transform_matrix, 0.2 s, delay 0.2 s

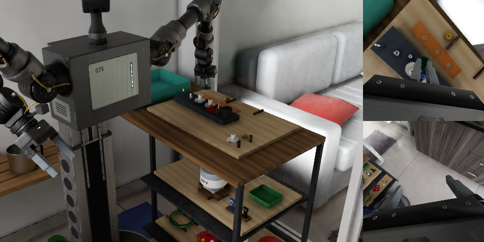R 408 -393 367, 62 34 -71, 60 -78 14, 110. L -76 762 143, -15 32 -93, 90 43 0, 13. Base. Camera 1281 -852 943, -62 65 -44, 72 69 0
right matrix: 0.505 0.603 0.617 0.408 0.517 -0.784 0.344 -0.393 0.691 0.145 -0.708 0.367; gripper: 0.110
left matrix: -0.404 0.903 -0.149 -0.076 0.843 0.431 0.323 0.762 0.355 0.005 -0.935 0.143; gripper: 0.013
base: 0.000 0.000 0.000

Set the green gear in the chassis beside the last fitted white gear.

right matrix: 0.505 0.603 0.617 0.408 0.517 -0.784 0.343 -0.393 0.691 0.146 -0.708 0.367
left matrix: -0.483 0.855 -0.189 -0.119 0.799 0.518 0.306 0.749 0.359 -0.003 -0.933 0.117; gripper: 0.000
